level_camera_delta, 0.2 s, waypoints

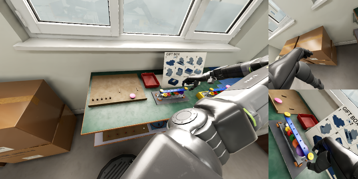R 460 456 489, 0 100 0, -68 0 74, 25, tips 15 19 124, 16 74 125, 6 43 74, -10 41 66, -21 39 60. L -447 311 16, 0 100 0, 71 0 -70, 96, tips 15 12 123, 21 -106 124, 4 -106 125, -13 -107 122, -28 -104 102. Base. Head -46 41. Camera 559, 7 73 68, 99 -10 0

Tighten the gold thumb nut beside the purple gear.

R500500500500500500514t500488502i502516502m498506522r500500499l500500500 L500500500 B500500500
